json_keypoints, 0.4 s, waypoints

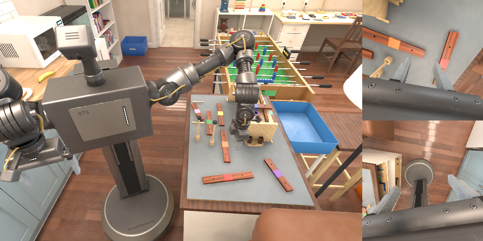R 359 -146 381, 0 0 -100, 0 -100 0, 110. L 258 543 153, -1 0 -100, 97 -25 -1, 50. Base. Camera 764 92 866, -70 24 -67, 33 95 0
{"right": {"points": [358.5, -146.0, 501.2, 358.8, -80.9, 381.2, 358.7, -210.9, 381.1]}, "left": {"points": [258.5, 542.7, 272.8, 291.5, 534.3, 152.6, 223.6, 551.6, 153.1]}, "base": [0.0, 0.0, 0.000]}

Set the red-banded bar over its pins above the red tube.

{"right": {"points": [358.3, -146.0, 501.3, 358.4, -80.8, 381.4, 358.4, -210.8, 381.2]}, "left": {"points": [327.4, 488.7, 242.9, 361.9, 482.0, 122.9, 293.4, 496.5, 122.8]}}
